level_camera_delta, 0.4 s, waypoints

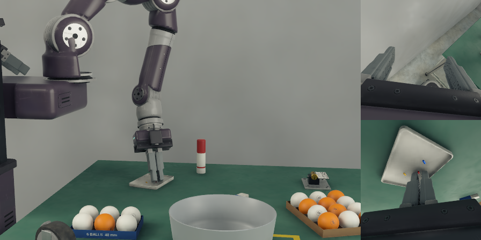R -61 344 1228, 14 90 -40, 96 -2 30, 7. L -510 83 1554, 69 61 38, 52 -5 -85, 94. Base. Camera 365, 0 16 99, 100 0 0

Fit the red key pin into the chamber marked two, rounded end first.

R499497499499500499502 L500500500 B500500500
